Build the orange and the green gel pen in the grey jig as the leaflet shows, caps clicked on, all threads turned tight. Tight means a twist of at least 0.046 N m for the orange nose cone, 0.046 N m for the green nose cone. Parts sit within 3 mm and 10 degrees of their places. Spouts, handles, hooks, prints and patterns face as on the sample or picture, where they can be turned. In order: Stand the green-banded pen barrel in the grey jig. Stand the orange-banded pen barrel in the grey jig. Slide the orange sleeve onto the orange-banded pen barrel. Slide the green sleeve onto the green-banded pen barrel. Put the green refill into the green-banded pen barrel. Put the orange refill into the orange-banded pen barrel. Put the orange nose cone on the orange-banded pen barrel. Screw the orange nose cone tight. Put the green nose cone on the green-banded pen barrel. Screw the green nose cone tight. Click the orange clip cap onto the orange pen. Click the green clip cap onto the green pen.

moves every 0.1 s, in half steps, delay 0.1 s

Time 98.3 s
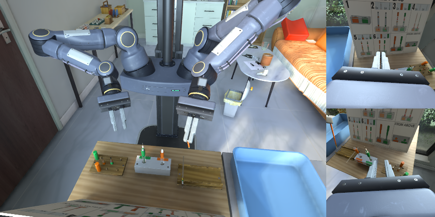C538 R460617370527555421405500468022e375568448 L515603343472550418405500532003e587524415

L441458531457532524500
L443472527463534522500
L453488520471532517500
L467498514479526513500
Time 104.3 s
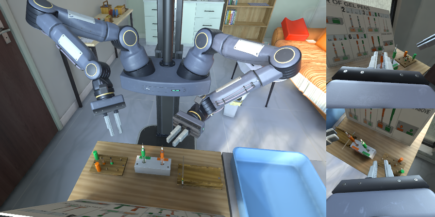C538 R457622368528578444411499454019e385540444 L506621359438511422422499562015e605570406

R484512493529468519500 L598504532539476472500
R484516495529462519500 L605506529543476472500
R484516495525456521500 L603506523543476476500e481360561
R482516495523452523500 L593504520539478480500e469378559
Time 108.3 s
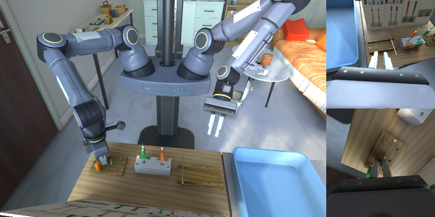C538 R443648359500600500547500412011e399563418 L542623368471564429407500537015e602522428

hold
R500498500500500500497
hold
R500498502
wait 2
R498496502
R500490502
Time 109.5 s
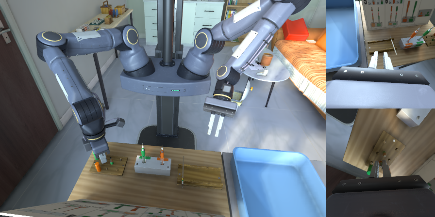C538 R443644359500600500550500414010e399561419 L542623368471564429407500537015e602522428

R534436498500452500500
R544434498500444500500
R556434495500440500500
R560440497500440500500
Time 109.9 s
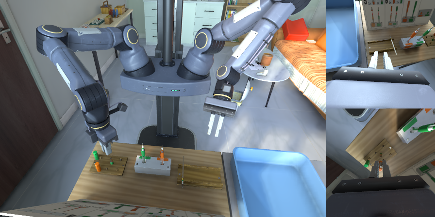C538 R450631358500600500576500436010e402555418 L542623368471564429407500537015e602522428

R564444497500438500500
R568448497500438500500
R570454497500440500500
R574456495500440500500
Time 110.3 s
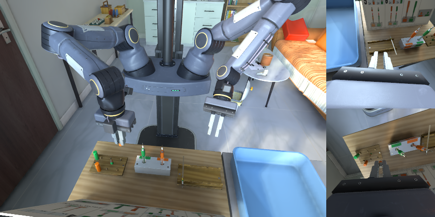C538 R462620357500600500596500472010e410551413 L542623368471564429407500537015e602522428

R576460495500440500500
R574468495498440500500
R578478494498438500500
R574492497500442500500
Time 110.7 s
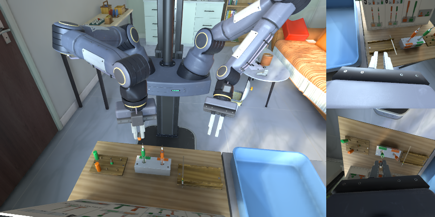C538 R481610355500600500597500524010e423550408 L542623368471564429407500537015e602522428

R562506497500448500500
R546516498500458500500
R526516499498472500500
R512514499498484500500
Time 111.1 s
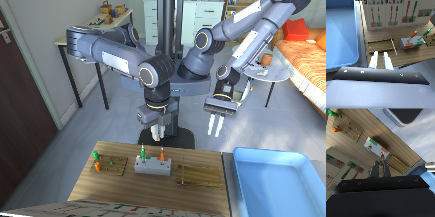C538 R495611354500600500580500559010e434553404 L542623368471564429407500537015e602522428

R502510502
R500508502500498498500
R498504502
R498502502
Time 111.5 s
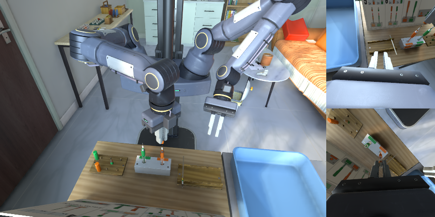C538 R497614354500600500576500565010e435554403 L542623368471564429407500537015e602522428

hold
R498500502
R498500502
hold
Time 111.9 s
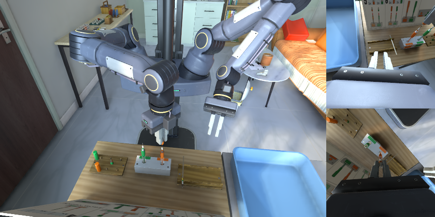C538 R497614354500600500576500565010e435555403 L542623368471564429407500537015e602522428

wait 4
R496498502
hold
hold
hold
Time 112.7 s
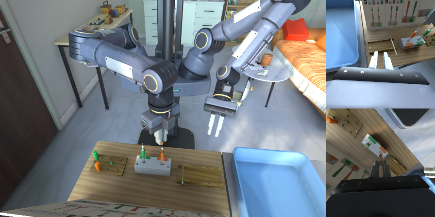C538 R496614354500600500576500565010e435555403 L542623368471564429407500537015e602522428

R500500502
R500502502
R498504502
R498506502
R498508500e502514496
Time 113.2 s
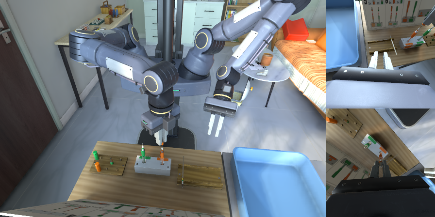C538 R496615354500600500576500565010e435555403 L542623368471564429407500537015e602522428

R498510500
R498510502
R498510504
R498510502
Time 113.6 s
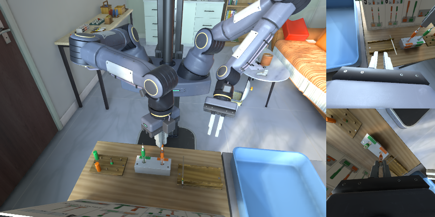C538 R496618354500600500576500565010e435557402 L542623368471564429407500537015e602522428

R498508502
R498508502
R500508502
R500508502
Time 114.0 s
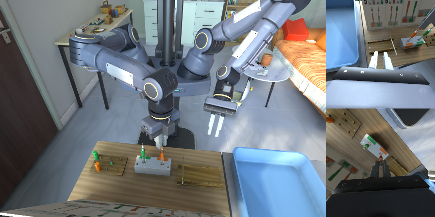C538 R496620354500600500576500565010e434558402 L542623368471564429407500537015e602522428

R498508502
R498510502
R498510502
R500508502
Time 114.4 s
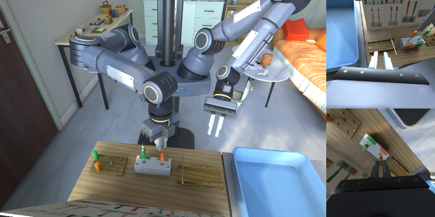C538 R496622354500600500576500565010e434559402 L542623368471564429407500537015e602522428

R500506502
R498498502
hold
hold
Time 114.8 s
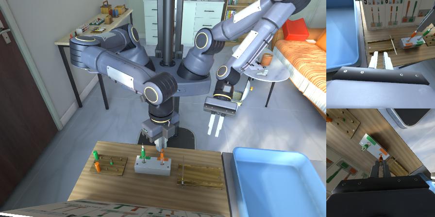C538 R496623354500600500576500565010e434560402 L542623368471564429407500537015e602522428

hold
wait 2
R502500502
R506502502
R506502502
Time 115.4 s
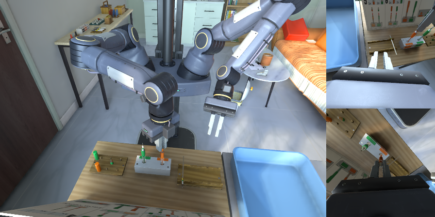C538 R497623354500600500576500565010e434560402 L542623368471564429407500537015e602522428

R504502502
R500500506
R496498510
R490498510
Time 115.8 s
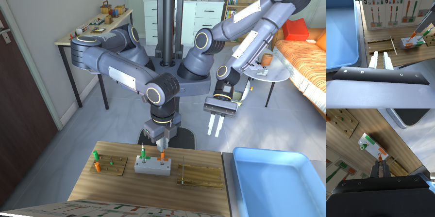C538 R497623354500600500576500565010e435560402 L542623368471564429407500537015e602522428

R488498507
R488498501
R488498497
R492498492
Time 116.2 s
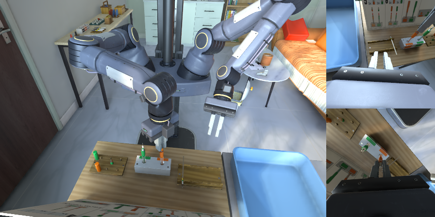C538 R496623354501600499576500566010e433560402 L542623368471564429407500537015e602522428

R496500490
R502500492
R508498498
R508498504
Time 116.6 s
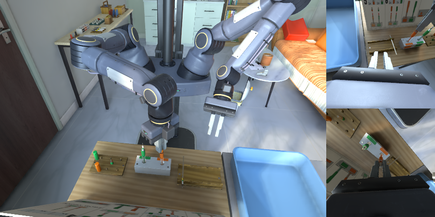C538 R497623353501600500576499566010e435560402 L542623368471564429407500537015e602522428

R506498508
R500498508
R494498504
R492498502
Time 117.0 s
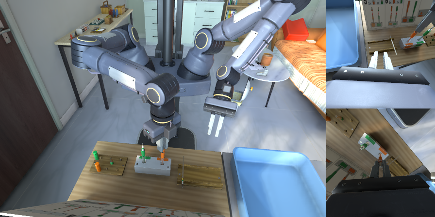C538 R497623354500600500576500565010e435560402 L542623368471564429407500537015e602522428

R494498502
R496498504
hold
hold
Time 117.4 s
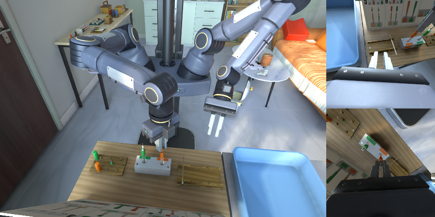C538 R496623354500600500576500565010e434560402 L542623368471564429407500537015e602522428

hold
R500504500500514500500
R500508498500534500500
R500506500500566500500
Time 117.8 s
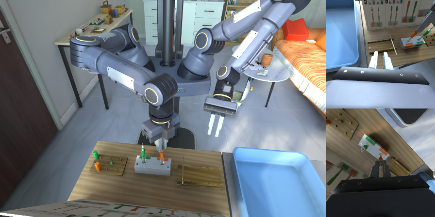C538 R497624354500600500581500559010e435560402 L542623368471564429407500537015e602522428

R498504502500594500500
R498502500500608500500
R498502500500612500500
R498502502500610500500
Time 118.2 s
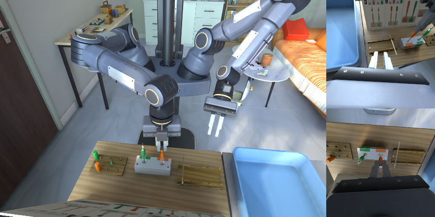C538 R497624353500600500600500493010e436558402 L542623368471564429407500537015e602522428

R498502502500610500500
R496502502500610502500e502494502
R496502502500612502500
R496502502498612500500
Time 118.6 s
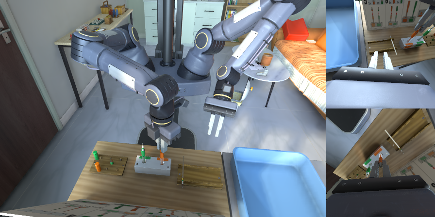C538 R497624353500600500561500421010e436556402 L542623368471564429407500537015e602522428

R496502502498610500500
R496502502500612500500
R496502500500612500500
R496502502500610502500
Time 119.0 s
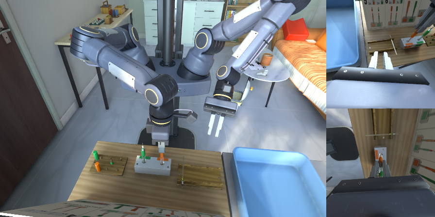C538 R497624353501600500483500401010e437553403 L542623368471564429407500537015e602522428

R496502502500612502500
R496502502500612500500
R496502502500612500500e506494500
R498502502500610500500
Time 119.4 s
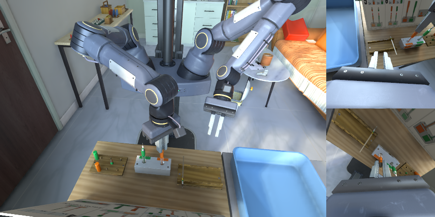C538 R497624353501600500415500447010e438550404 L542623368471564429407500537015e602522428

R498502502500604500500
R498502502500564502500
hold
R496502502500504500500
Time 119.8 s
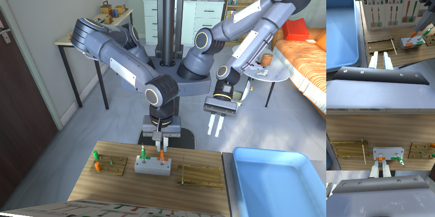C538 R497624353500600500400500504010e440548404 L542623368471564429407500537015e602522428

hold
hold
R498502504500524500500
R498502504500564500500
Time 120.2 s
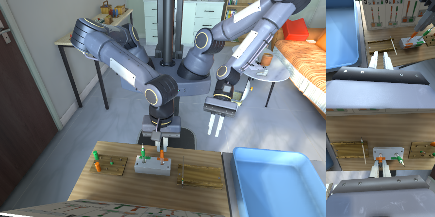C538 R497624353501600500400501505010e439547404 L542623368471564429407500537015e602522428

R498502502500588500500
R498502502500594502500
R498502502500596502500
R498502502500596500500
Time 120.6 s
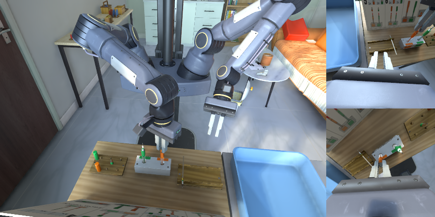C538 R497624353500600500426500567010e441545405 L542623368471564429407500537015e602522428

R496502502500594500500
R496502502500596500500
R498502502500598500500
R498502502500596500500
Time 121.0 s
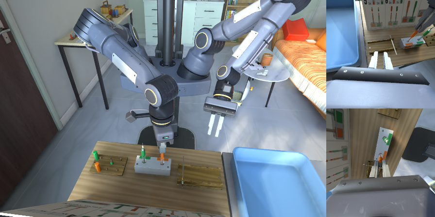C538 R497624353500600500488500599010e444542406 L542623368471564429407500537015e602522428

R498502502500598500500
R498502502500594500500
R498500502500572500500
R498502502500532500500
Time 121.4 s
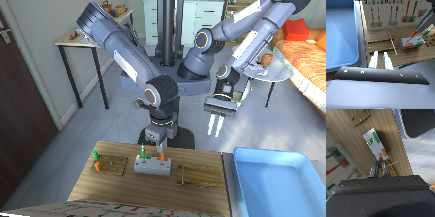C538 R497624353500600500555500583010e446538407 L542623368471564429407500537015e602522428

hold
hold
R498498502500500500500
hold
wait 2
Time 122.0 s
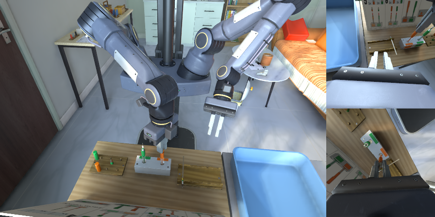C538 R497624353500600500562499579010e447538407 L542623368471564429407500537015e602522428

R498498502500500500508
hold
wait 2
R498500502498498500500
R498504502498486500500
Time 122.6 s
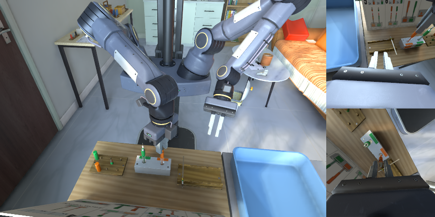C538 R497624353500600501562499579018e447538407 L542623368471564429407500537015e602522428

R498506504500470500500
R498504504500440500500
R498502502500412500500
R498500502500396500500
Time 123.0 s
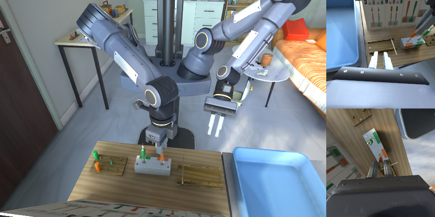C538 R497625354500600500540500591018e446539407 L542623368471564429407500537015e602522428

R498498502500396500500
R498498502500394500500
R500498502500396500500
R500500502500396500500
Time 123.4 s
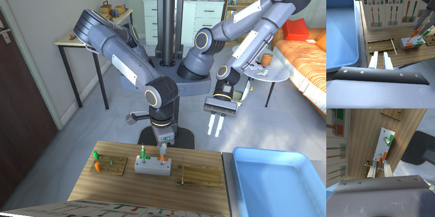C538 R497625353500600500463500593018e443543406 L542623368471564429407500537015e602522428

R498500502500396500500
R498498502498394498500
R498498504500396498500
R498498504500394500500
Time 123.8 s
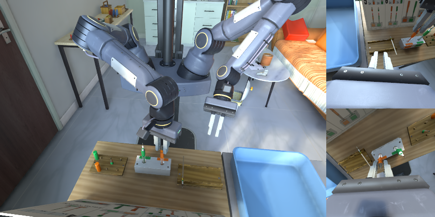C538 R497625353500600500408500539018e440546405 L542623368471564429407500537015e602522428

R498498502500394500500
R498498502500394500500
R498500502500392500500
R500500502498394500500
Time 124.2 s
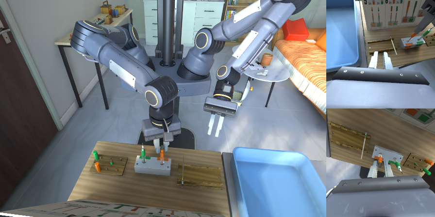C538 R496625354500600500408500461018e439549404 L542623368471564429407500537015e602522428

R500498502500396500500
R498498502500394500500
R498498502500396500500
R498500502500394500500
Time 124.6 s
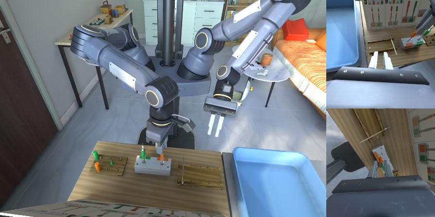C538 R497625354500600500464500407018e437552403 L542623368471564429407500537015e602522428

R500500502500394500500
R498498502500394500500
R498498502500394500500
R498498502500394500500
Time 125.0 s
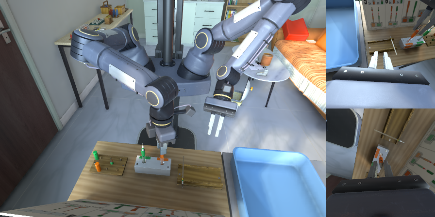C538 R497625354500600500542500409018e436555403 L542623368471564429407500537015e602522428

R500498502500396500500
R500498502500396500500
R498500502500394500500
R498498502500398500500
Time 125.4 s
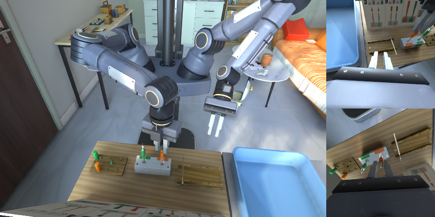C538 R497625354500600500595500468018e436557402 L542623368471564429407500537015e602522428

R498498502500396500500e496518498
R498498502500396500500
R498500502500398500500
R500498502500434500500
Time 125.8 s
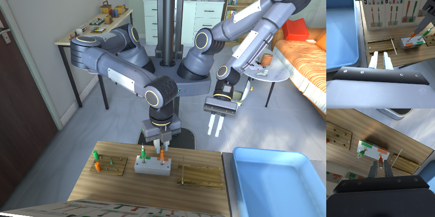C538 R497625354500600500593500536018e435560402 L542623368471564429407500537015e602522428

hold
hold
hold
R498498502500500500490
hold
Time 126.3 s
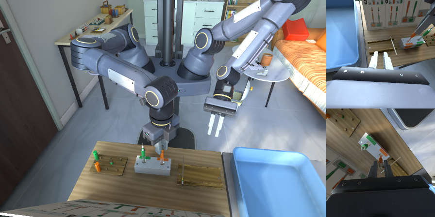C538 R497625354500600500573500569018e435561402 L542623368471564429407500537015e602522428

hold
hold
hold
hold
R498500502498500500497
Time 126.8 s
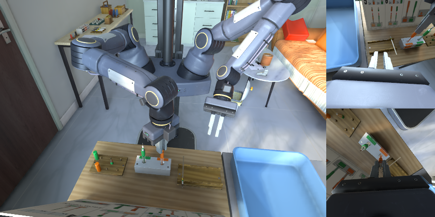C538 R497625354500600500572500569010e435561402 L542623368471564429407500537015e602522428

hold
R498498502500500500500
hold
hold
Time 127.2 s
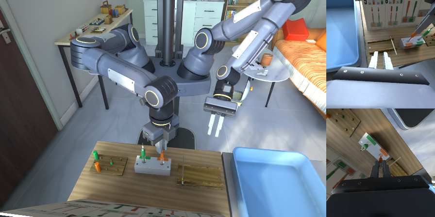C538 R497625354500600500572500569010e435561402 L542623368471564429407500537015e602522428

R498500502500546500500
R498500502500592500500
R498498502500606500500
R498498502500606500500
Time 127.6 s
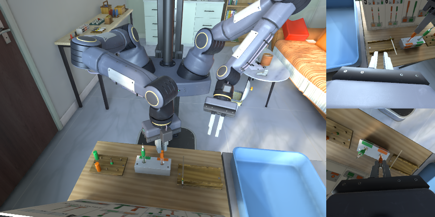C538 R497625354500600500595500531010e435560402 L542623368471564429407500537015e602522428

R498500502500608500500
R498498502500606500500
R498498502500608502500e504498500
R498498500500608502500
